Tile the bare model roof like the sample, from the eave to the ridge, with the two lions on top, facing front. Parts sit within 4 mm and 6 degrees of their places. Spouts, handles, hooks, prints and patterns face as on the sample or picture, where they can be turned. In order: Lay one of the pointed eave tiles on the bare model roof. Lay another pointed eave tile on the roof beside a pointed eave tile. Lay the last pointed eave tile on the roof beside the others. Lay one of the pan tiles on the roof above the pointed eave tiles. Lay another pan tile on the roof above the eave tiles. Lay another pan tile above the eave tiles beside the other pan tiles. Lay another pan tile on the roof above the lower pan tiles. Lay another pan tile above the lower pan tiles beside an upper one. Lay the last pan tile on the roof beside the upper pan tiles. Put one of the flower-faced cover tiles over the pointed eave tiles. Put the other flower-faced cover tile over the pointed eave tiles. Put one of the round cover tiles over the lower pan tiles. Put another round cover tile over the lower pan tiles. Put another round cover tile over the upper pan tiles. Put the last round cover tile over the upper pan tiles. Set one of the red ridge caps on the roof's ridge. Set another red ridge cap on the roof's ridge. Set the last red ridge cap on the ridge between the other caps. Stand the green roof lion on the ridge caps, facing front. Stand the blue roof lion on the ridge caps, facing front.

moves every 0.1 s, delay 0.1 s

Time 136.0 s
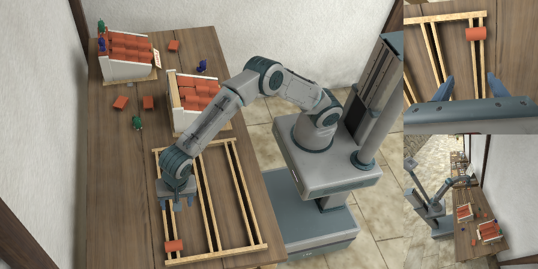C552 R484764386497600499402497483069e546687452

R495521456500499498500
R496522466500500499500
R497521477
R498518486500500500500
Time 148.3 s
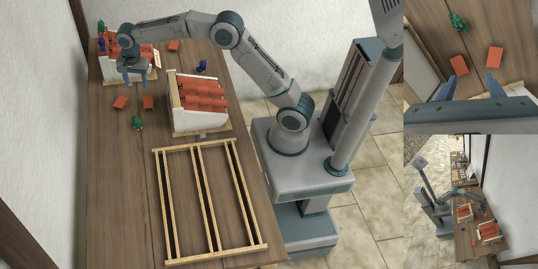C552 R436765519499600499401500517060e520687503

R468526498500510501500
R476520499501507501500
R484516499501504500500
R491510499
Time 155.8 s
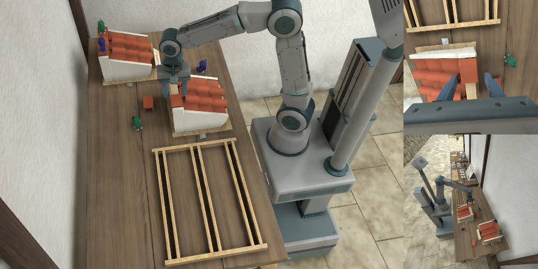C552 R478747493499600500402499483056e561660485

R463511532
R464525529
R468533527500501500500
R470538526
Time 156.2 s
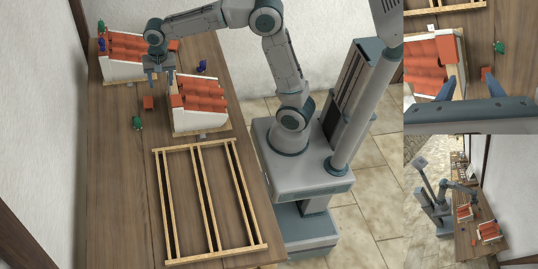C552 R462751507499600500401499484060e543668496

R473542523
R476544520
R482542515500501501500
R487537510
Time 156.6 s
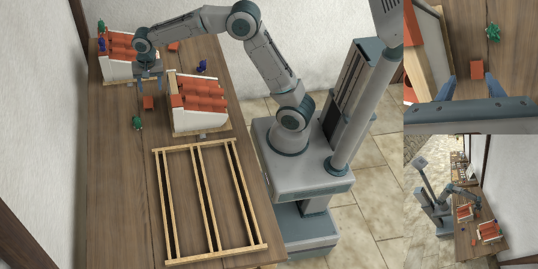C552 R450768516499600499401499485060e530678503

R493528506
R496521503
R499514501
R500508500
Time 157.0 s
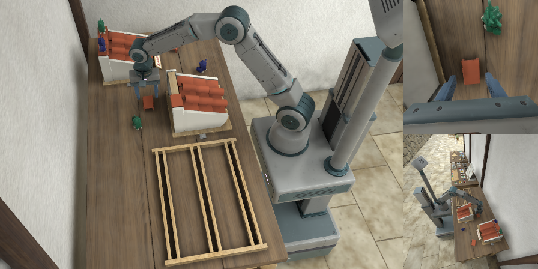C552 R448779518499600499401499485060e526682504

hold
hold
hold
R499507501
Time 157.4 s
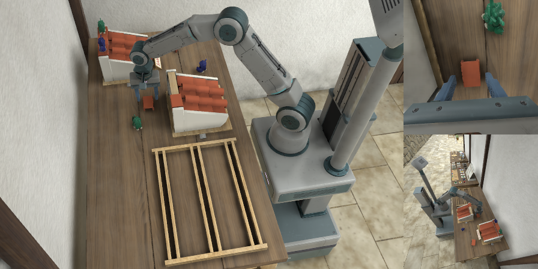C552 R448781518499600500401499485060e525683505

R499514501e496506505
R500517501e495507506
R500514501
R500510500
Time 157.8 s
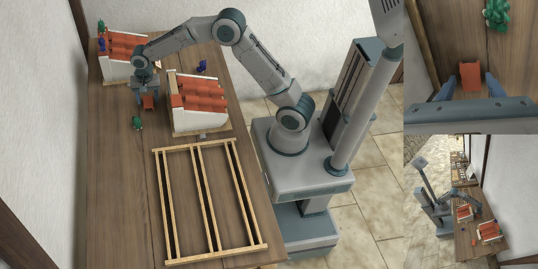C552 R447787519499600500401499485060e524685506

R500506500
hold
hold
R500500499500500500470
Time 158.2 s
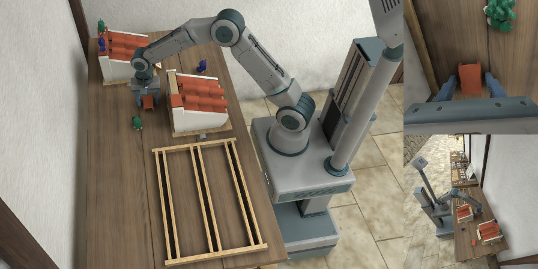C552 R447789519499600500401499485060e523686507

hold
hold
hold
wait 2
R500491500
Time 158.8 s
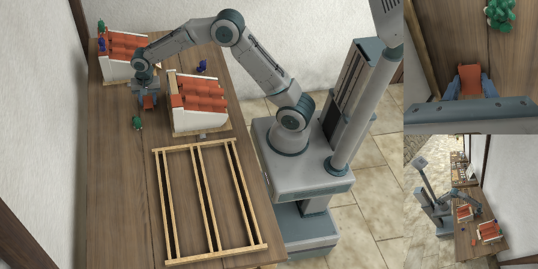C552 R447789519499600500401499485041e523686506

R500482501
R501470501
R503463500500499500500
R505455500
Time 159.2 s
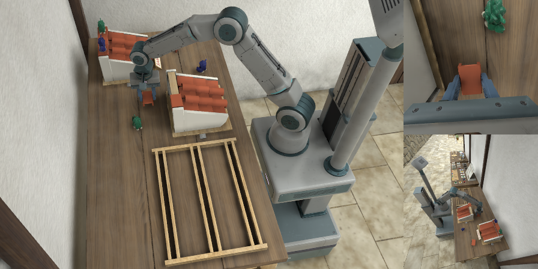C552 R448778519499600500401499485041e527682505

R509452501
R514452503
R520455503500499500500
R528460504
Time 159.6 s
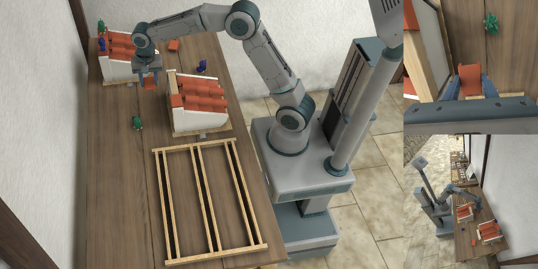C552 R454758520498600500401498484041e537674501

R535468505500499499500e534480494
R537479506
R535489506
R527498504
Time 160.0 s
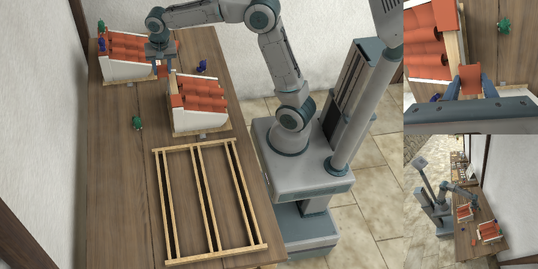C552 R467748522499600500401499483041e547667499

R519503503
R511505502
R505504501
R501502500
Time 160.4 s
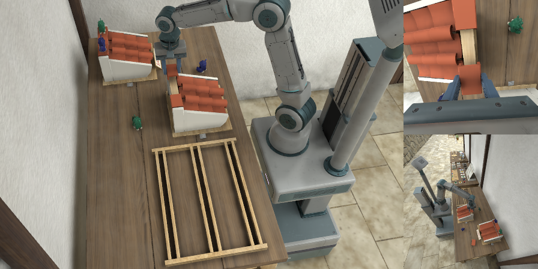C552 R474749523499600500401499483041e554664497

hold
hold
hold
R500502499500499500500
R500505498499499500500
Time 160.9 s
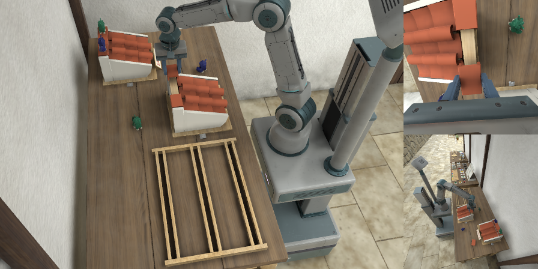C552 R474750523499600500401499483041e554664497

R500509498
R500511500
R500512501
R499511502
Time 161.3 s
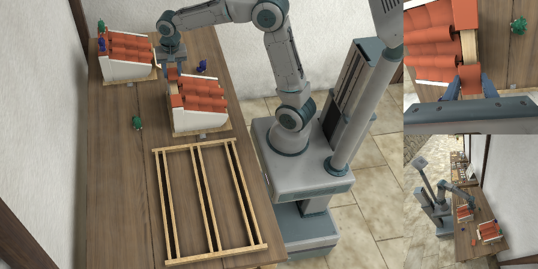C552 R474754523499600499402499482041e553665498

R500509502
R500506501
hold
hold
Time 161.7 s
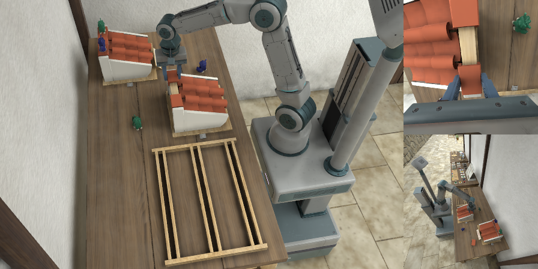C552 R474757523499600499402499482041e552665499

hold
R500500501500500500515
hold
hold
hold
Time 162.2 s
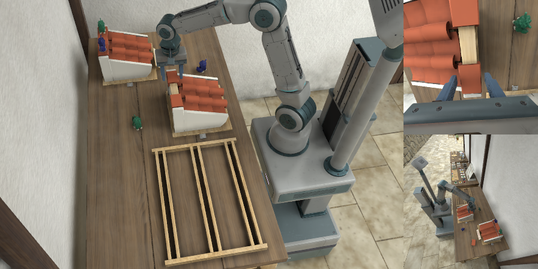C552 R474757523499600499402499482056e551665499

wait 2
R500491501
R500481505
R500476517500502500500
R499478530500503500500
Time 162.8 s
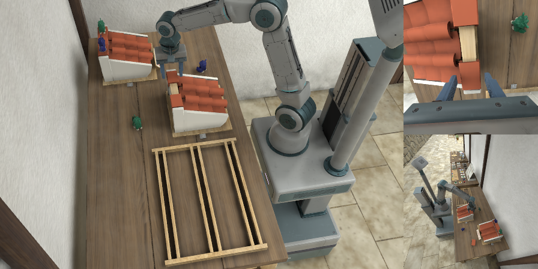C552 R474753524499600499402499482056e552665498

R499487544500504500500
R498497552500506500504
R498507555500507500500e487515529
R498512555500506500500
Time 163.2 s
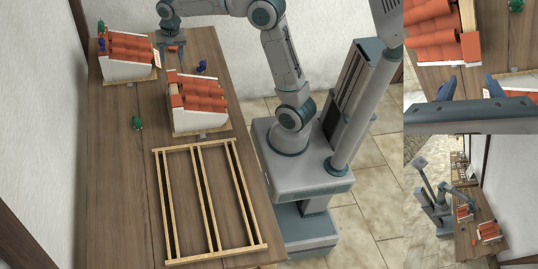C552 R473747541499600499401499488060e550668504

R498515554500506500500
R497517553500506500500
R497520553500506500500
R498521553501506500500
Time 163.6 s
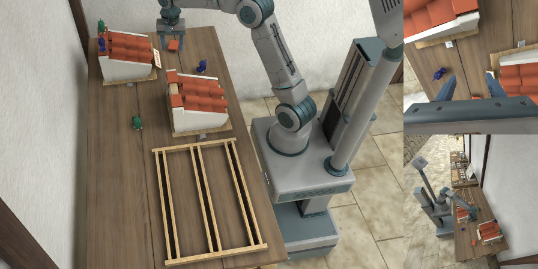C552 R472753564499600498400499498060e543676517

R498522552501506500500
R498523550500507501500
R498525550500507501500
R498526549501506500500
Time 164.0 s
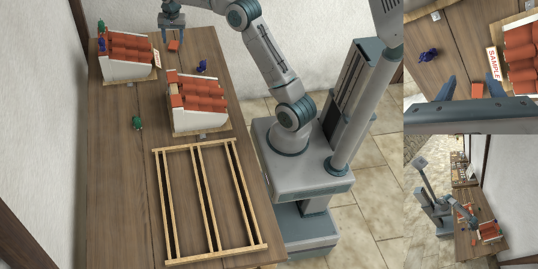C552 R470764589499600498400499508060e535694534

R498525543501505500500
R498523535500504500500
R499519525
R499516517501501500500
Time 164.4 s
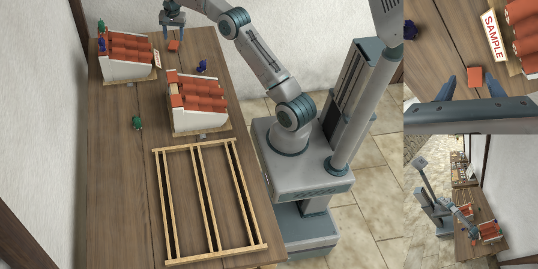C552 R470773605499600498401499515060e531709542

R499510509
R499506504
R500504501
R500501500
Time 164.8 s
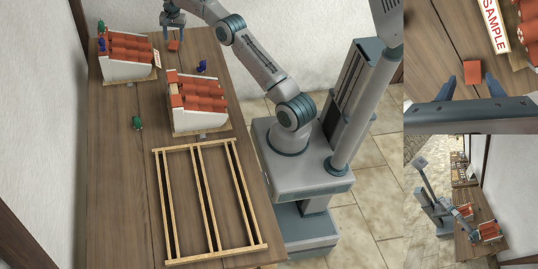C552 R469778609499600499401499516060e529717545

hold
hold
R498509501500501500500
R497518502
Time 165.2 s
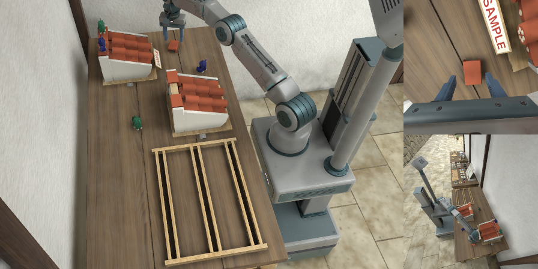C552 R469778609499600499401499515060e529717545

R497523502
R499519501
R500512500
R500507500
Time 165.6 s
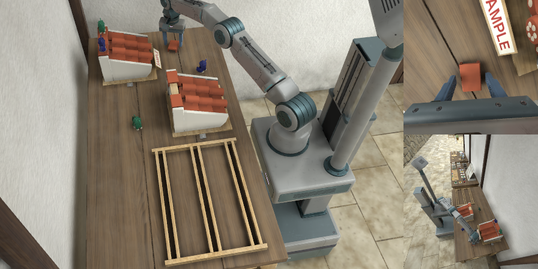C552 R468786610499600499401499516060e528721546

hold
hold
R500500500500500501470
hold
